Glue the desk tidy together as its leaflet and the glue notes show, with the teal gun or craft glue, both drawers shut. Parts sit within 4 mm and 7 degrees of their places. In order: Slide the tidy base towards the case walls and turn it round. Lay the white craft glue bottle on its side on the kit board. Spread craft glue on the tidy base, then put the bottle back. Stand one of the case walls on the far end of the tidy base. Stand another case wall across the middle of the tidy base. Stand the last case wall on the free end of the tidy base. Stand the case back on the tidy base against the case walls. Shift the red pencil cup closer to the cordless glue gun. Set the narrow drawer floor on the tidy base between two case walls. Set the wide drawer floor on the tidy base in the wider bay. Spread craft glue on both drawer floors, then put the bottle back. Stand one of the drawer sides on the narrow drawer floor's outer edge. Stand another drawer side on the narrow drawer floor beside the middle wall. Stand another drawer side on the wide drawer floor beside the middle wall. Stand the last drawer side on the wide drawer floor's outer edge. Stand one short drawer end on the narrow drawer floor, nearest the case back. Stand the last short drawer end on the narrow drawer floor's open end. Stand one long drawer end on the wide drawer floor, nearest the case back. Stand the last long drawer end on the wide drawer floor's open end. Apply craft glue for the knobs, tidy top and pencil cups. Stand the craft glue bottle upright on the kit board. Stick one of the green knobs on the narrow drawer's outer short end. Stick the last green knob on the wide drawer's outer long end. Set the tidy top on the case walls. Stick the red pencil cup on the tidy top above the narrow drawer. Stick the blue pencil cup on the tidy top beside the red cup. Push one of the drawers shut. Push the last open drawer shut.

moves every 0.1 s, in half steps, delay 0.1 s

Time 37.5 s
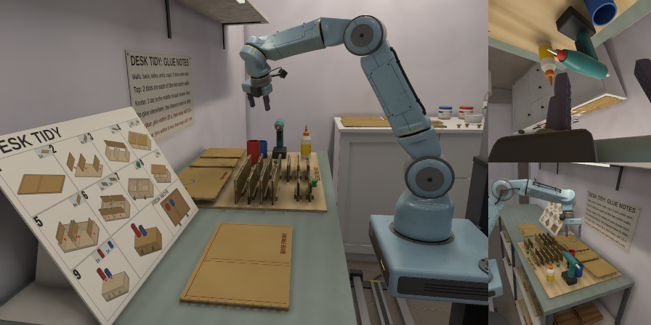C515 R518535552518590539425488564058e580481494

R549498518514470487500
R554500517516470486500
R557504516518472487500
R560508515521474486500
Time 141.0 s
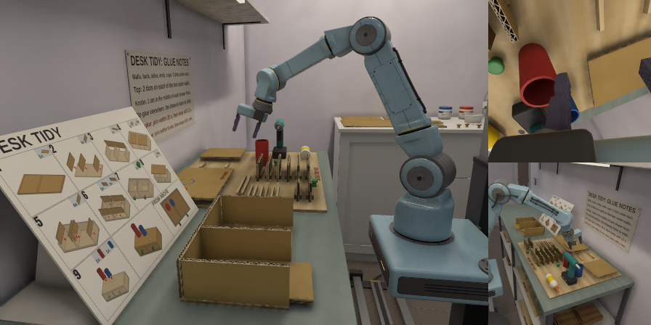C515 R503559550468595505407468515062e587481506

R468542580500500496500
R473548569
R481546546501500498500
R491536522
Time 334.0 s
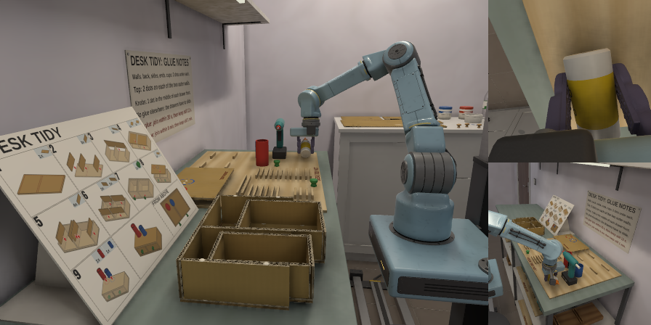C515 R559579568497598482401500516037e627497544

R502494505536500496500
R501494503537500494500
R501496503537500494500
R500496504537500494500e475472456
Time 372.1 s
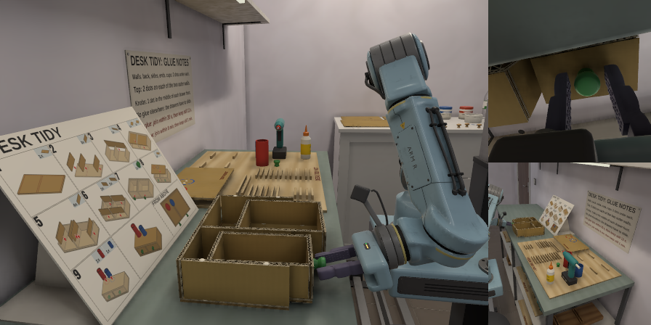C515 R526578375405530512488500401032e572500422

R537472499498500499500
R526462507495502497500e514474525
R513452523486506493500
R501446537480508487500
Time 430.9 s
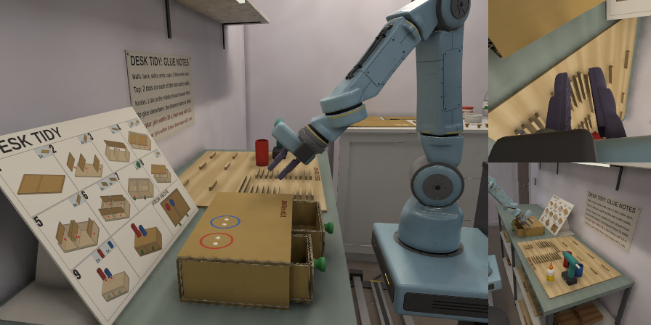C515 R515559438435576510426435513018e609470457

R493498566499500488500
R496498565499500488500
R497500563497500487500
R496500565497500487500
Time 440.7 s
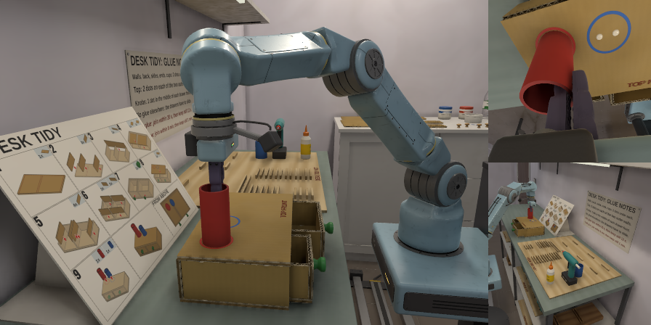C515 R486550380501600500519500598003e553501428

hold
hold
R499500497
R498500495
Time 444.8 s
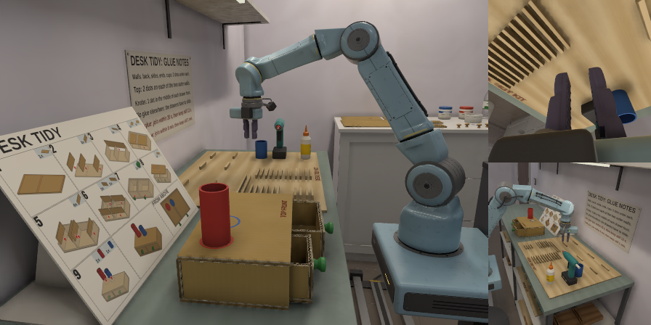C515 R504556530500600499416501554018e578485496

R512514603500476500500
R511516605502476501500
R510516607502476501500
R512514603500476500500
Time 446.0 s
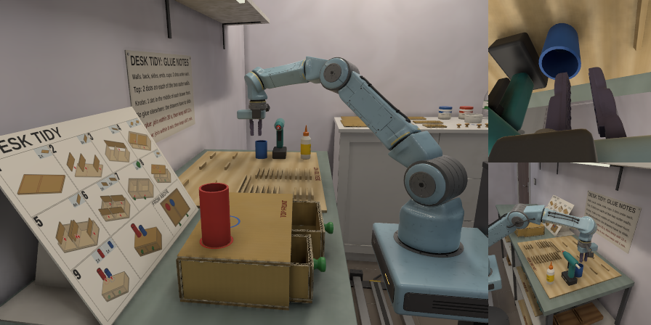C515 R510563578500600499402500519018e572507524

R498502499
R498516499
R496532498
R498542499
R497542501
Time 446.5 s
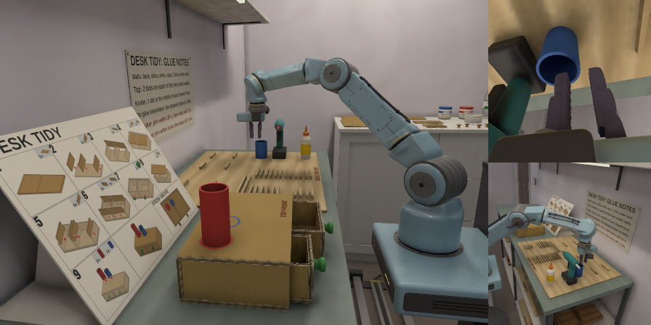C515 R510567577500600499402501519018e572508524

R495534502
R490524502
hold
hold
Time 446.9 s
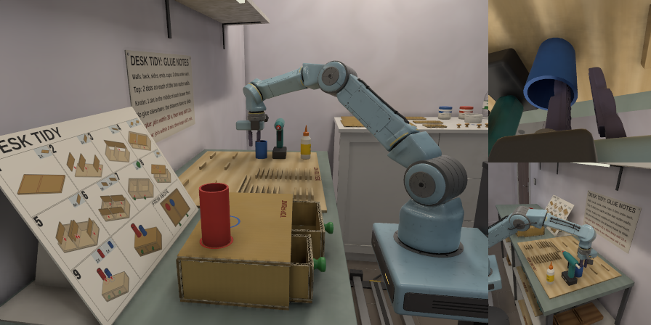C515 R509574578500600499402500520018e571510526

R500500500
R498500499500500500482
hold
hold
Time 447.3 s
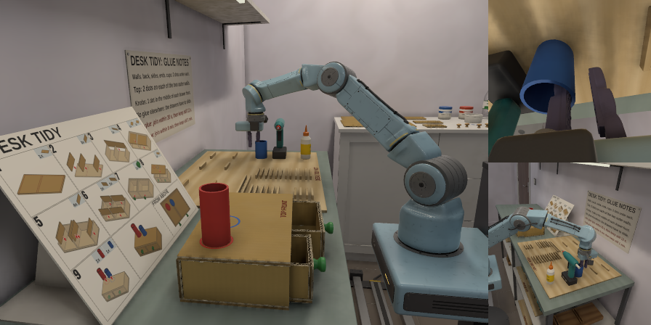C515 R508575578500600499402500520018e570510526

hold
hold
hold
hold
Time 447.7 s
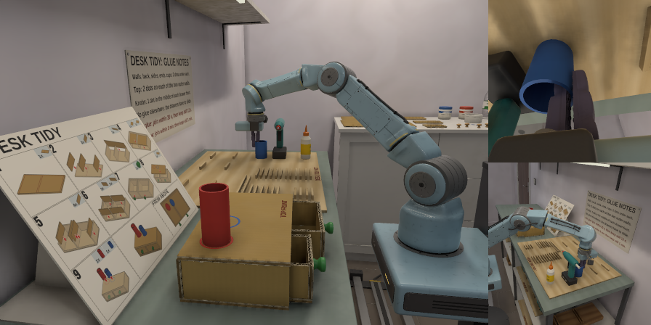C515 R508575578500600499402500520003e570510526

hold
R500484491
R499470479500504500500
R495464453502512501500
R492468428500518500500
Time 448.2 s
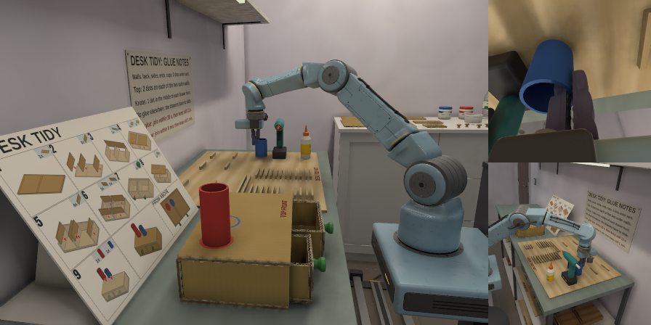C515 R508570574500600500402500522003e572506522

R492472406500524500500
R491478399500526500500
R490480393500526500500
R489482395498526499500
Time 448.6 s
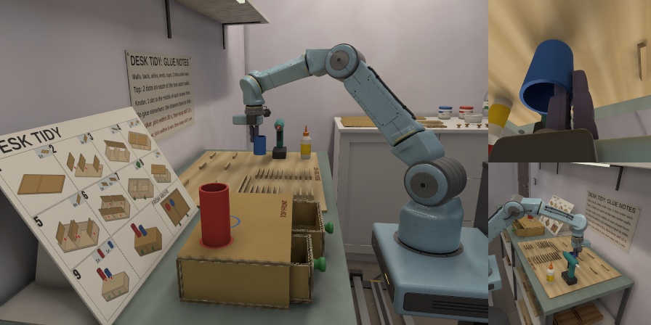C515 R506565556500600500407500537003e573497512

R490482393498528499500
R490484393500526500500
R489486391500526500500e511470447
R489486391500528500500
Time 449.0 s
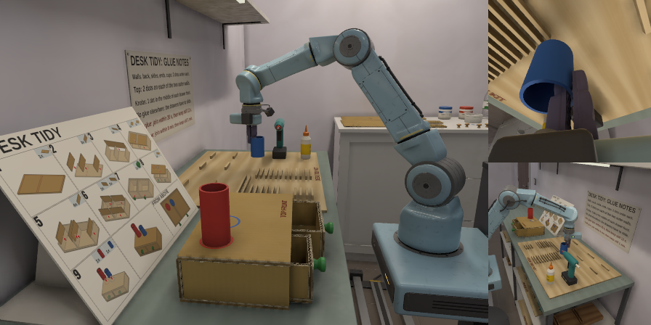C515 R503561533500600500416500555003e575488499

R490488393500528500500
R490488392500526500500
R490488393498526499500
R490488392498526499500
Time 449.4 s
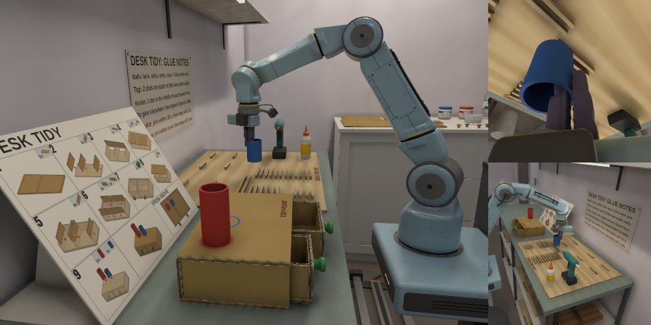C515 R501559509500600500430500571003e577483488

R489490391500526500500
R489490391500528500500
R490490393500528500500
R490490393500526500500
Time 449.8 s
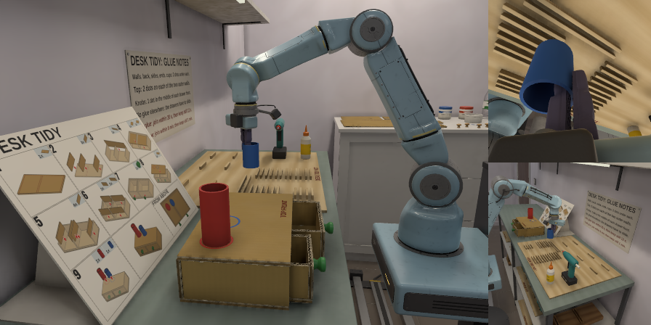C515 R498556485500600500446500584003e577481477

R490490392498526499500
R488492393498528499500
R488492393500528500500
R489492391500526500500
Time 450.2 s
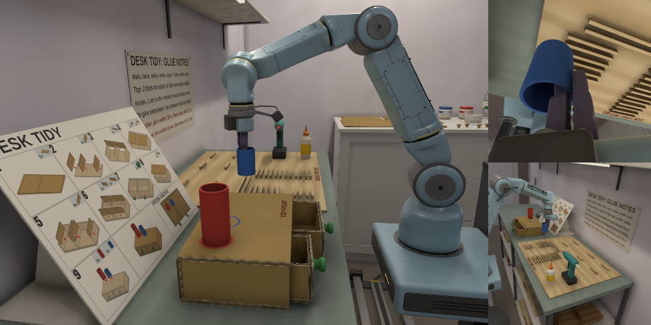C515 R496554462500600500464501593003e575480469

R490492392500526500500
R490492393500526500500
R489492391500528500500
R489494391499528502500
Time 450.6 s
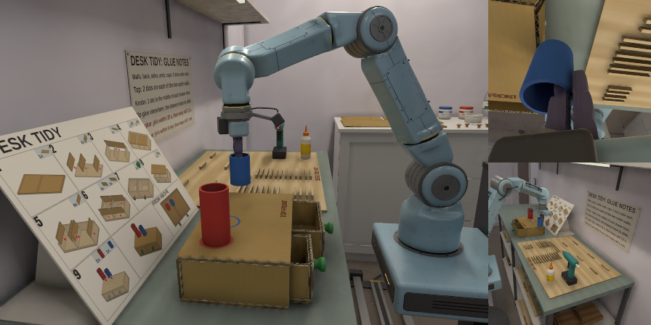C515 R493552438501600500484500599003e570482460

R490494393497526501500
R490492396498526499500
R490494398500526500500
R490496410500522500500
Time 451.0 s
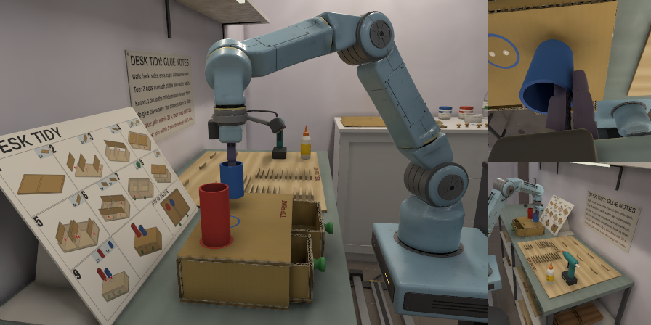C515 R491551414501600500505500600003e564487449

R494496429500516500500
R495498453500512500500
R498498479
hold
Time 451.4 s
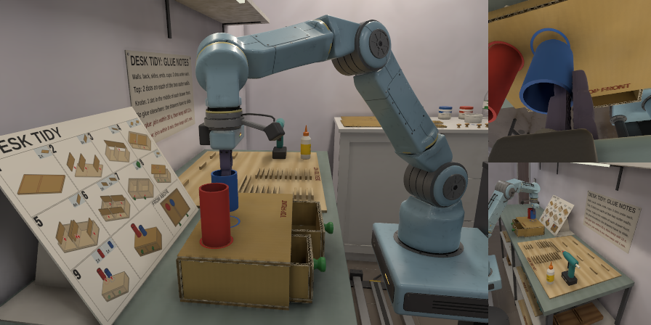C515 R489550398501600500518500598003e560492439

R500500500
hold
R500504500
R500518500
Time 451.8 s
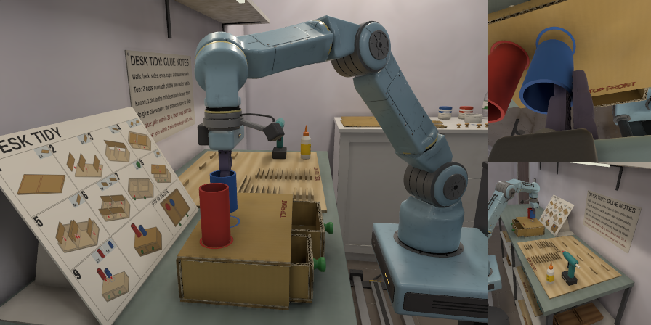C515 R489550397501600500519500598003e559492439

R500532500
R500530500
R502520501
R500510500
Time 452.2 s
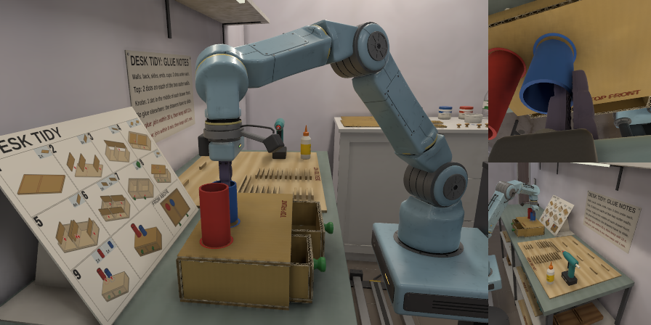C515 R489555397501600500519500598003e559492439

hold
hold
R499502502500500500510
R499502502500500500509
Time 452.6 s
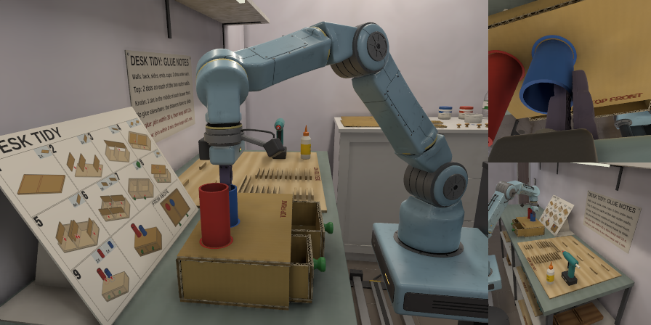C515 R489556397501600500519500598003e559492439

hold
hold
R501500498
R500500496
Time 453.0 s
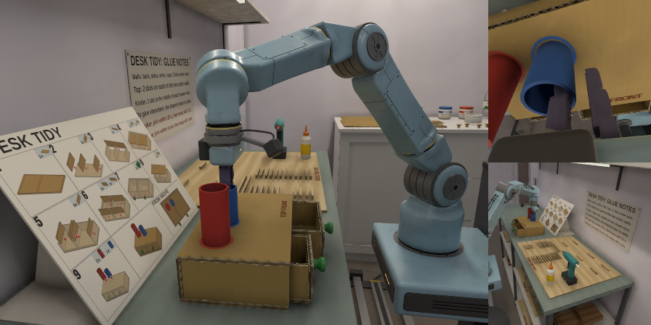C515 R489557397501600500519500598015e558493439

R499498493
hold
hold
hold
R500482500
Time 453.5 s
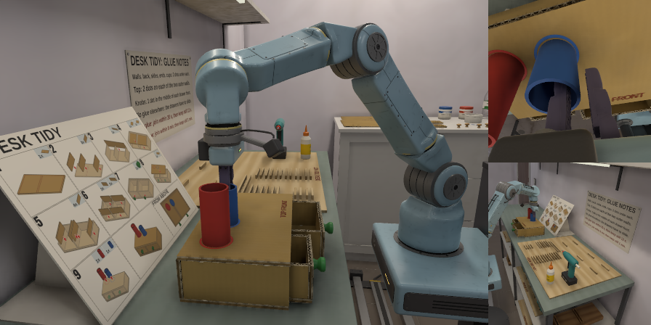C515 R489556396501600500519500598015e558493438

R500464500
R504460500499498502500
R509468500500494500500
R518480500500486500500
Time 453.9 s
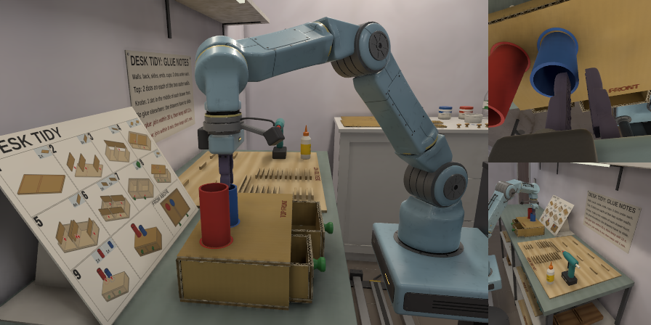C515 R489551396500600500518500598015e559492438

R526492502500480500500
R538498504500472500500
R545502505500468500500
R547506504500466500500
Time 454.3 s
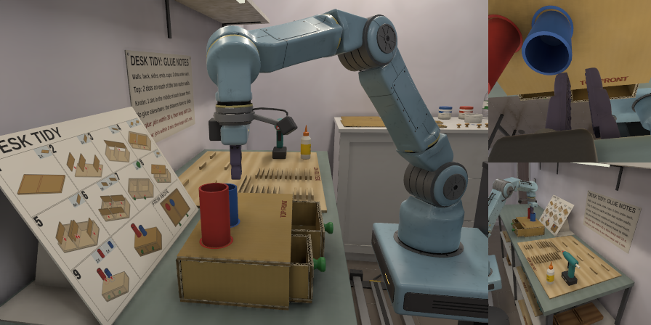C515 R495548396500600500504500600015e564488441

R546508506500464500500
R545512505500464500500
R547512504500466500500
R547514504501466498500
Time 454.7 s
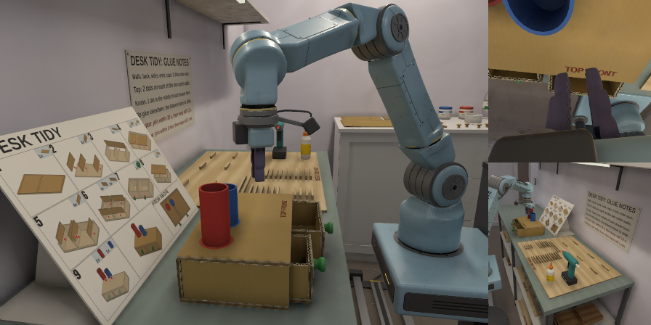C515 R505550398500600500477500597015e571483444

R547514504502464501500e524484519
R545516505500466500500e525486517
R546516506500466500500e529486513
R547516504500464500500
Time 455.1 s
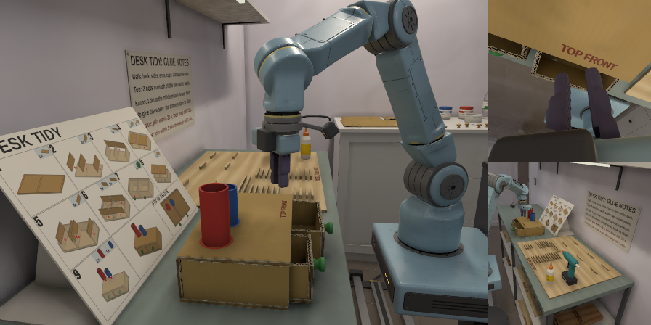C515 R515553398500600500452500588015e577479448

R547516504500466500500
R546520506501466498500
R546520503501466498500
R547520504500464500500
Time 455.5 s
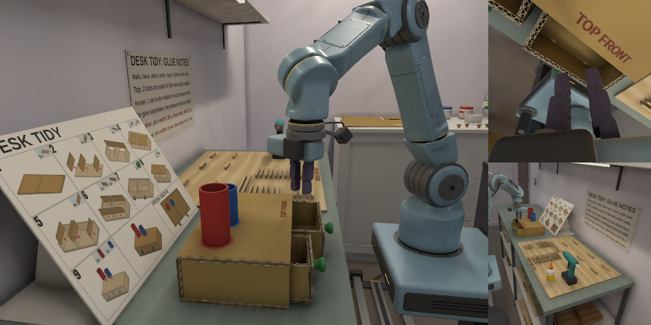C515 R526557399500600500431500572015e584477450

R547522504500464500500
R546524506500466500500
R546526506500466500500
R547526504500466500500
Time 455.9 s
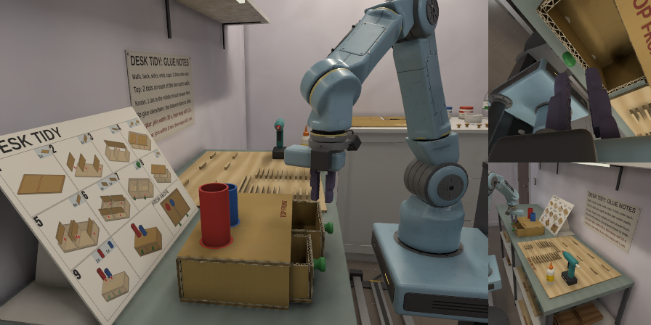C515 R536562400500600500414500551015e590475451

R546530503500466500500
R543534504500468500500
R538536504500472500500
R528536503500480500500
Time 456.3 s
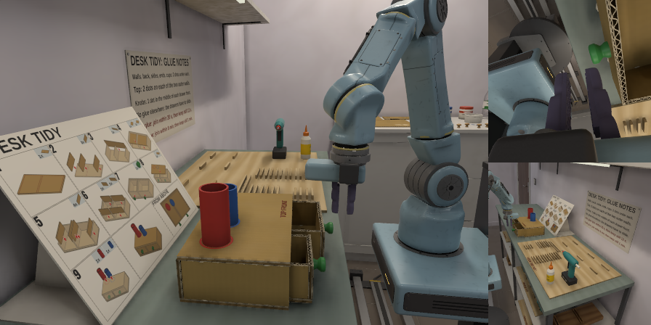C515 R546568401500600500404500527015e594473452

R517530502500486500500
R506518501
hold
R500500500
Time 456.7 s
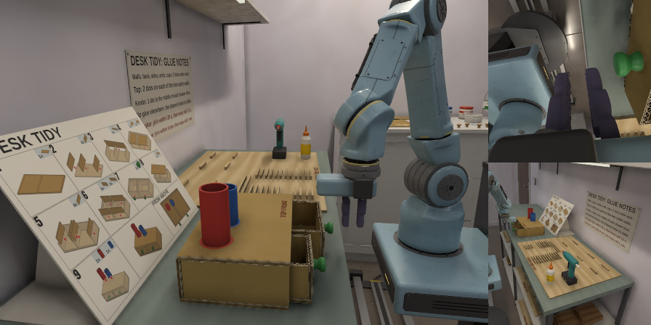C515 R550574401500600500401500516015e593474451

hold
R498500499
R488510501
R478518504
R472516506
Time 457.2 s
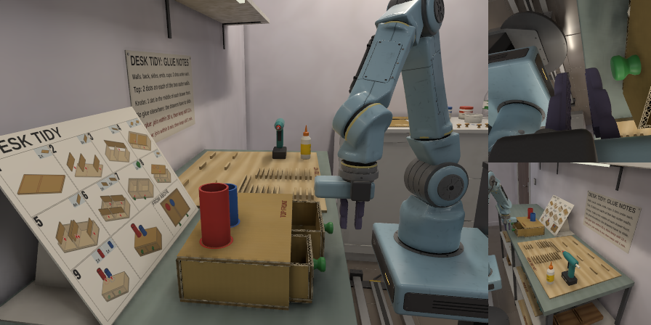C515 R549576401500600500401500516015e592474451

R470506505
R469502504
R469500504
R469500504
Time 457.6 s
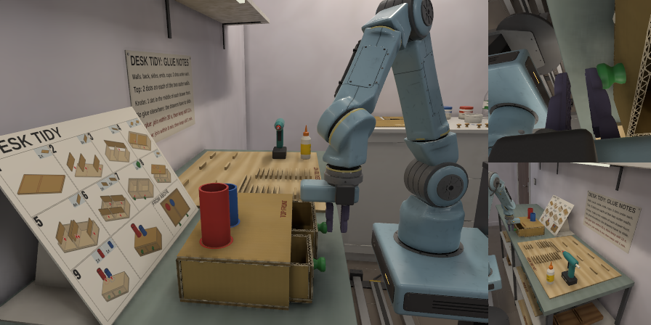C515 R542577403500600500401500516015e586476451

R469500504
R469500504
R470500505
R473500504
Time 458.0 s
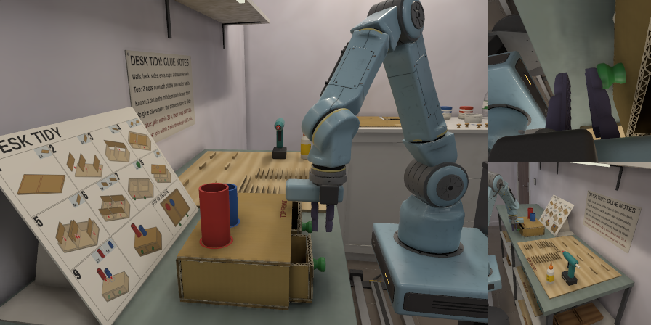C515 R535577404500600500401500516015e582477452

R478500504
hold
hold
hold
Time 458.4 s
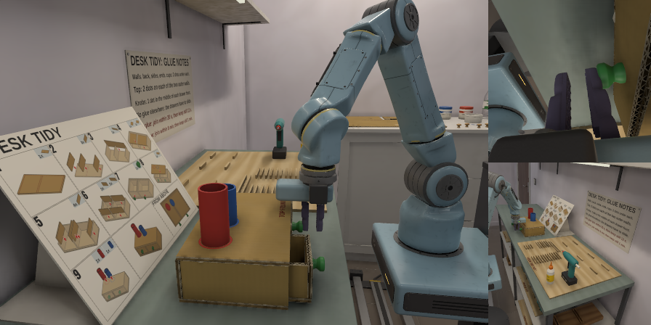C515 R532577404500600500401500516015e579478452

R518500496
R536500491
R548500482
R547500470
